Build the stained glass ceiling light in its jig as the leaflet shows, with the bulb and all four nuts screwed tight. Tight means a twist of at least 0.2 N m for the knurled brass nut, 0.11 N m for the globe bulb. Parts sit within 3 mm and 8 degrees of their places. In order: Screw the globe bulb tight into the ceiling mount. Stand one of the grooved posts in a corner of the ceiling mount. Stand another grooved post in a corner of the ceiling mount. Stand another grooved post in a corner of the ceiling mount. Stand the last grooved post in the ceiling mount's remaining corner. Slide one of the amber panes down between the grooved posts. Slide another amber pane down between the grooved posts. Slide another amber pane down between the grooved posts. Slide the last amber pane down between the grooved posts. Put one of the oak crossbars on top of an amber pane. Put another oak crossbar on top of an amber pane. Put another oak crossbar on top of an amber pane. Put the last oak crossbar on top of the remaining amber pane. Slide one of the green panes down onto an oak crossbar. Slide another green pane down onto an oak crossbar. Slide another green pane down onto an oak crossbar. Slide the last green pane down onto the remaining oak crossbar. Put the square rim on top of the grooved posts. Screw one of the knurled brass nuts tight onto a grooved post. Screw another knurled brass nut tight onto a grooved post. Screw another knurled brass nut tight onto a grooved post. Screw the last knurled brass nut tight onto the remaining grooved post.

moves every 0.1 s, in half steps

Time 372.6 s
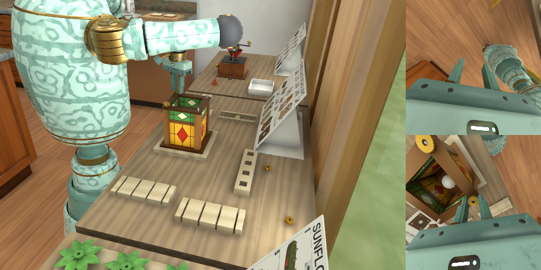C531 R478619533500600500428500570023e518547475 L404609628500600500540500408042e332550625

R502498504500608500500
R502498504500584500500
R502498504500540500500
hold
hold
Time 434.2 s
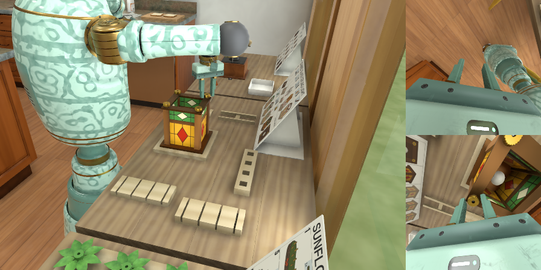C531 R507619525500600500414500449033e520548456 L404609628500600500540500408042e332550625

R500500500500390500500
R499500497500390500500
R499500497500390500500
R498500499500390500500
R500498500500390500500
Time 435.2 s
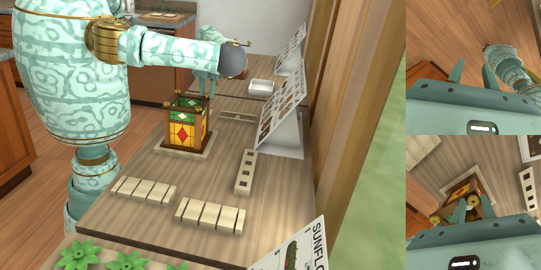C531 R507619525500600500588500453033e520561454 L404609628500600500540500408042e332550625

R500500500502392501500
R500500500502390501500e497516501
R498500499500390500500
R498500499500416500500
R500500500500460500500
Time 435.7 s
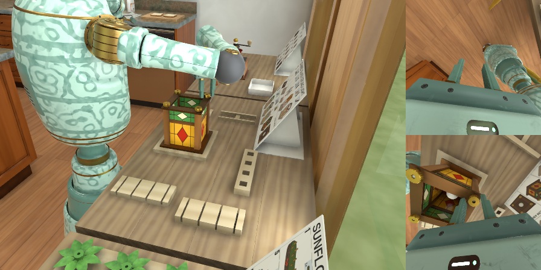C531 R507619525500600499591501540033e519566453 L404609628500600500540500408042e332550625

R500498500500490500467
hold
hold
hold
R498498499500526500500
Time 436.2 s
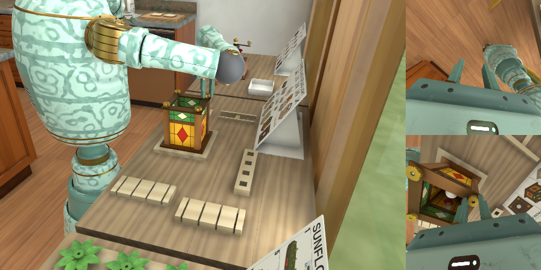C531 R507619525500600499592500539023e519566454 L404609628500600500540500408042e332550625

R498498499500572500500
R498498499500602500500
R498498499501608498500
R498498499499610497500
R500498500498610499500
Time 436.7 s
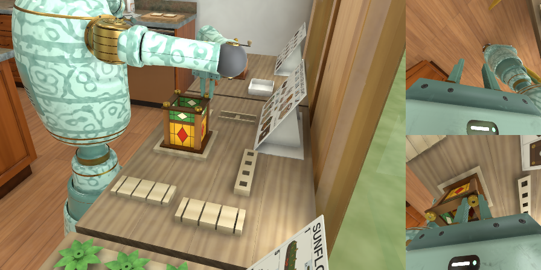C531 R507619525500600500585500447023e520561453 L404609628500600500540500408042e332550625

R500498500500610500500
R500498500498610499500
R500498500498608499500
R500498500498610499500
R501498498498610499500
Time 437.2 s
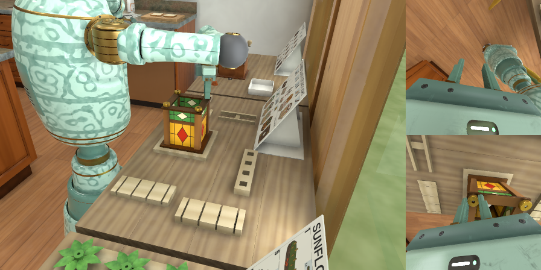C531 R507620525500600500496500400023e520555454 L404609628500600500540500408042e332550625

R501498498498612499500
R501498498498612499500
R501498498498608499500
R501498498498610499500
R501498498498610499500
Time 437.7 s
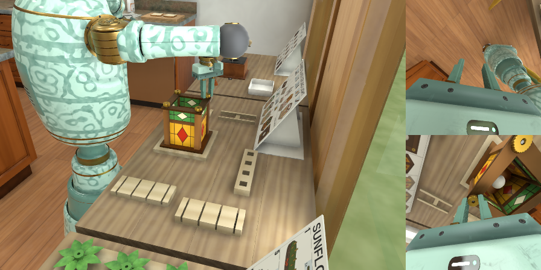C531 R507620525501600500411501455023e520549455 L404609628500600500540500408042e332550625

R501498498498610499500
R501498498500610500500
R500498500500610500500
R500498500500610500500
R500498500500610500500
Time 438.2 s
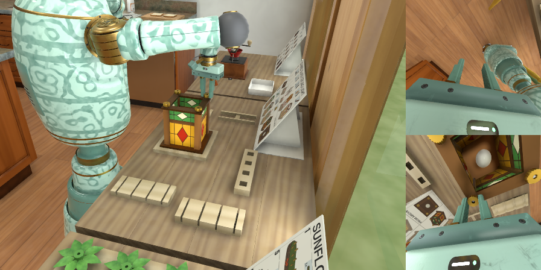C531 R507620525501600499417501556023e520542457 L404609628500600500540500408042e332550625

R500498500500610500500
R500498500500610500500
R500498500500610500500
R500498500500610500500
R500498500502610501500
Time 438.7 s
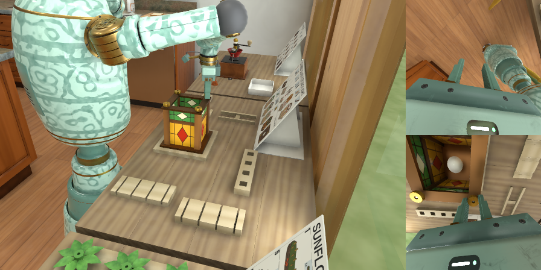C531 R507620525500600499497501600023e518535460 L404609628500600500540500408042e332550625

R499496502502586501500
R501496503500540500500
hold
hold
R501496503500500500510
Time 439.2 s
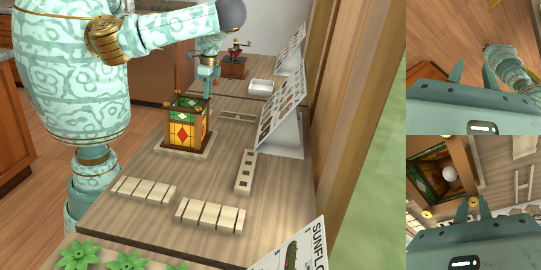C531 R507620525500600499536501593023e518533461 L404609628500600500540500408042e332550625

hold
hold
R498500499500498500500
R499500497500490500500
R499500497500452500500
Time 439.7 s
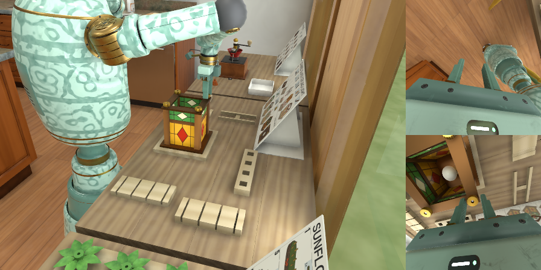C531 R507620525500600499533501594033e518533461 L404609628500600500540500408042e332550625

R498500499500412500500
R498500499500394500500
R499498497500390500500
R500498500500390500500
R500500500500390500500
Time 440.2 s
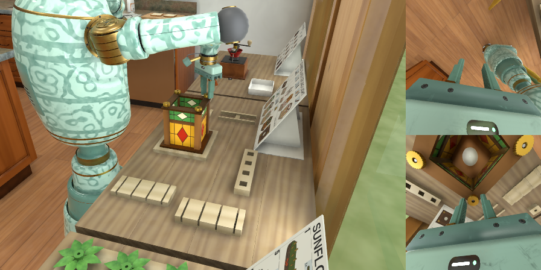C531 R507619525500600499433501574033e519539458 L404609628500600500540500408042e332550625

R498500499500390500500
R498500499500390500500
R500500500500390500500
R501498498500392500500e502518494
R499498497500392500500
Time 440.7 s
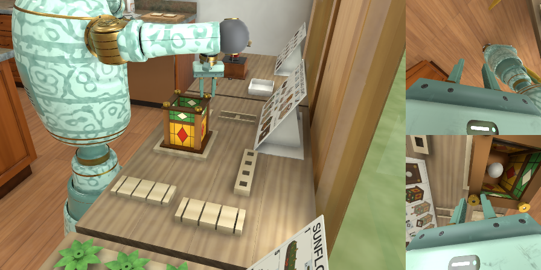C531 R507619525500600500402500478033e520546456 L404609628500600500540500408042e332550625

R498500499500390500500
R500500500500390500500
R500500500500390500500
R498498499500390500500
R498498499500390500500
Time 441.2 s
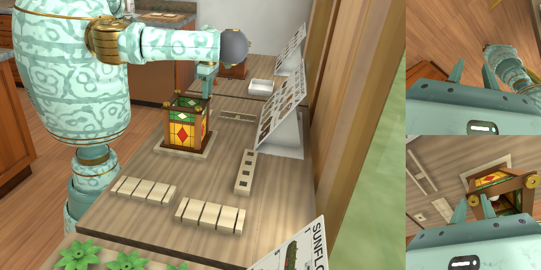C531 R507619525500600499461500408033e520552454 L404609628500600500540500408042e332550625

R500500500500390500500
R500500500502390501500
R498498499502390501500
R498498499501390498500e498514496
R500500500501390498500
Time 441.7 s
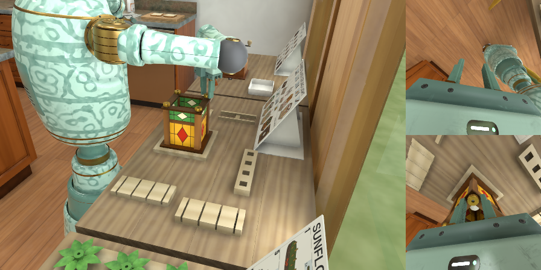C531 R507619525501600500569500428033e520558454 L404609628500600500540500408042e332550625

R498500499500390500500
R498500499499390502500
R500498500502390501500
R500498500502390501500
R498500499500400500500
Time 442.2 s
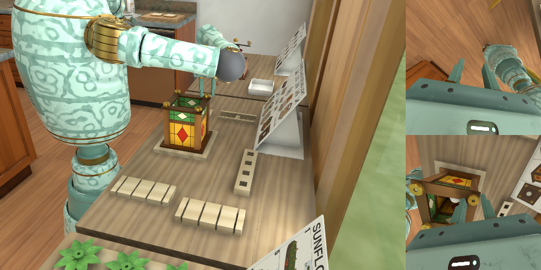C531 R507619525500600500597500524033e519564453 L404609628500600500540500408042e332550625

R498500499500438500500
R500500500500478500467
hold
hold
hold
R498500499500508500500
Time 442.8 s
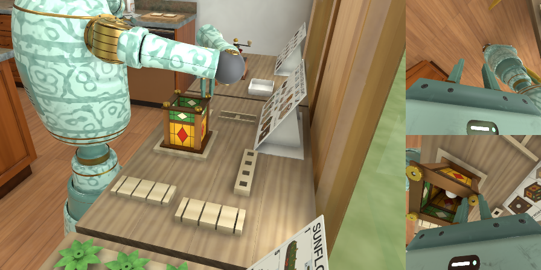C531 R507619525500600500591500541023e519566453 L404609628500600500540500408042e332550625

R498500499500548500500
R498500499500590500500
R498500499500606500500
R498500499500608500500
R500500500500610500500
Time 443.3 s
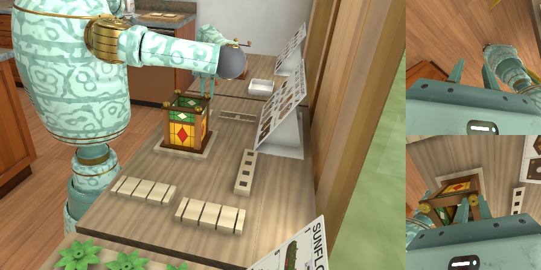C531 R507619525500600500594500466023e519561453 L404609628500600500540500408042e332550625

R500498500500610500500
R500498500498612499500
R500498500498610499500
R500498500498610499500
R501498498498610499500
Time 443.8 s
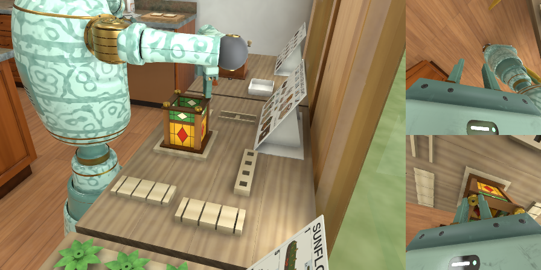C531 R507619525500600500516500401023e520555454 L404609628500600500540500408042e332550625

R501498498498610499500
R501498498498610499500
R501498498498608499500
R501498498498610499500
R501498498498610499500
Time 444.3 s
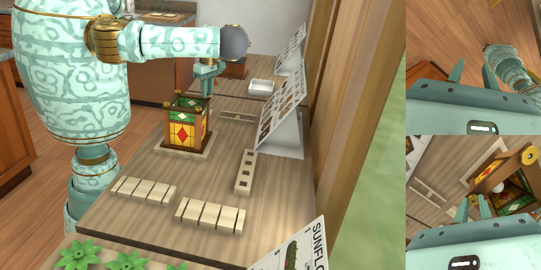C531 R507619525501600500422501437023e520549455 L404609628500600500540500408042e332550625

R501498498500610500500
R501498498500610500500
R501498498499610502500
R500498500499610502500
R500498500500610500500
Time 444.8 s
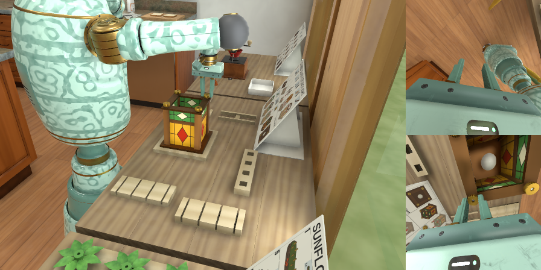C531 R507619525501600499407501537023e520543457 L403609628500600500540500408042e332550625

R500498500500610500500
R500498500500610500500
R500498500500610500500
R500498500500610500500e493466510
R500498500500610500500
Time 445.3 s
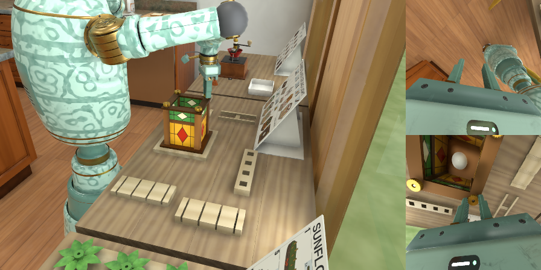C531 R507619525500600499487501599023e518535459 L404609628500600500540500408042e332550625

R500498500500602500500
R501498503500564500500
hold
hold
hold
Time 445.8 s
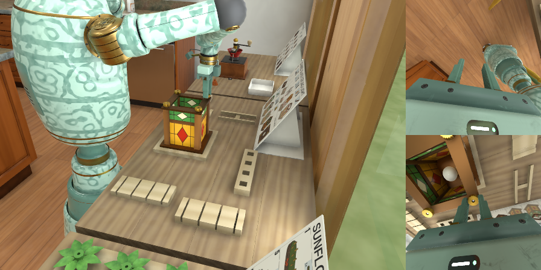C531 R507619525500600499535501594023e517531461 L404609628500600500540500408042e332550625

R501498503500500500510
hold
R498498499
hold
R499498497500474500500
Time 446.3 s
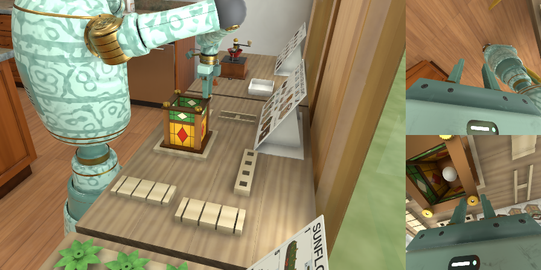C531 R507619525500600499536501593033e517531461 L404609628500600500540500408042e332550625

R500500500500428500500
R500500500500398500500
R498500499500388500500
R499500497500388500500
R500500500500388500500
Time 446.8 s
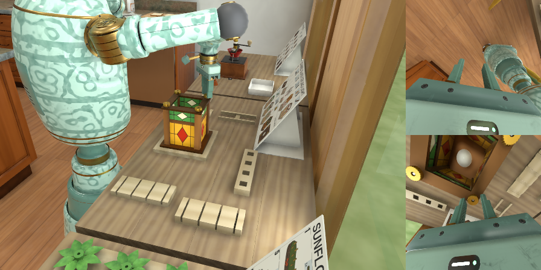C531 R507619525500600499449501586033e519538458 L404609628500600500540500408042e332550625

R500500500500388500500
R498500499500388500500
R498500499500390500500
R500500500500388500500
R500500500500390500500
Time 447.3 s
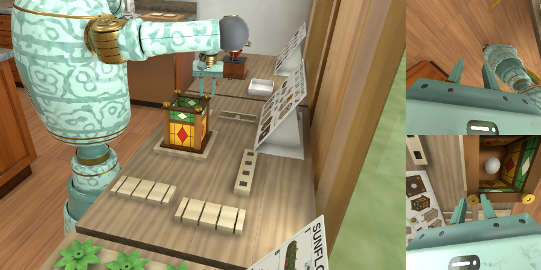C531 R507619525500600500400500496033e520545456 L404609628500600500540500408042e332550625

R498500499500390500500
R498500499500388500500
R501500498500388500500
R501500498500388500500
R498500499500390500500
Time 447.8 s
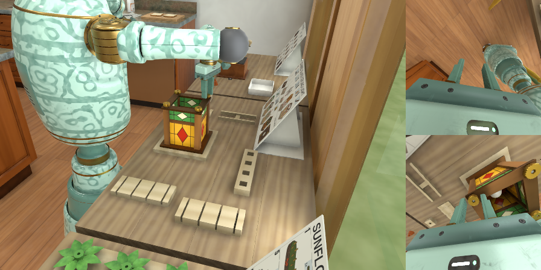C531 R507619525500600500456500410033e520552454 L404609628500600500540500408042e332550625

R498500499500390500500
R498500499500390500500
R500500500502388501500
R500500500502388501500
R498500499500388500500
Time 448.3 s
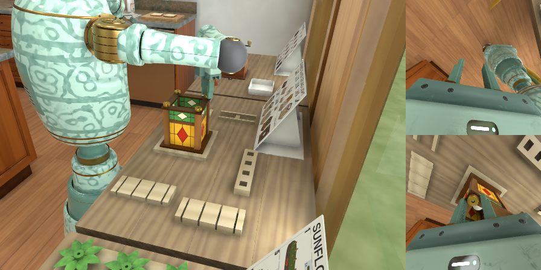C531 R507619525500600500557500418033e520559453 L404609628500600500540500408042e332550625

R498500499500388500500
R498500499500414500500e500510500
R500500500500462500500
R500498500502492501467
hold
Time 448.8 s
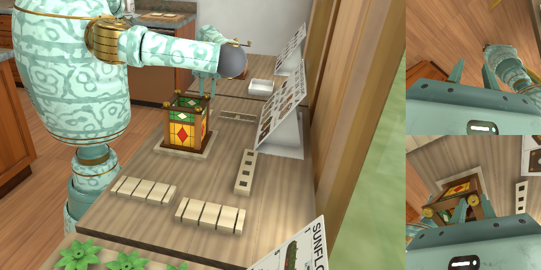C531 R507619525500600500594500465024e519561453 L404609628500600500540500408042e332550625

hold
hold
R498500499500526500500
R500500500498572499500
R500500500498602499500
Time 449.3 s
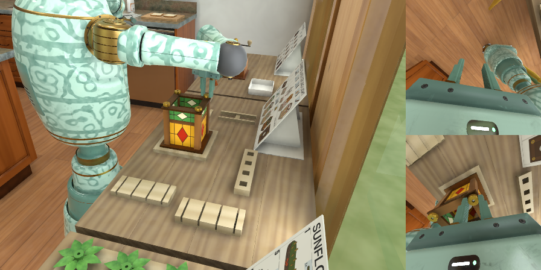C531 R507619525500600500582500442023e520560453 L404609628500600500540500408042e332550625

R500500500499610497500
R500500500499610497500
R501500498498612499500
R501500498498612499500
R501500498498612499500
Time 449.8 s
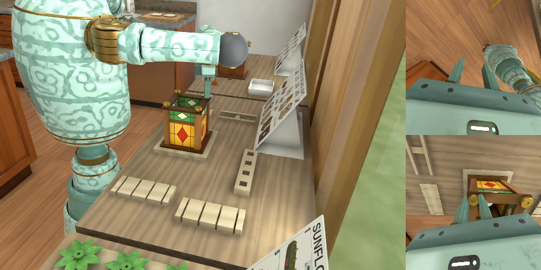C531 R507619525500600500489500401023e520554454 L403609628500600500540500408042e332550625

R501500498498612499500
R501500498498612499500
R501500498498612499500
R501500498500612500500
R500500500500612500500
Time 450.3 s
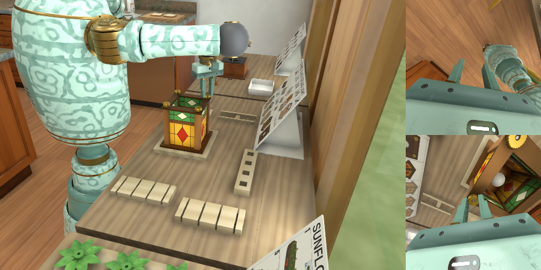C531 R507619525501600500407501462023e520547455 L403609628500600500540500408042e332550625

R500500500499612502500
R500498500499612502500
R500498500500612500500
R500498500500612500500
R500498500500610500500
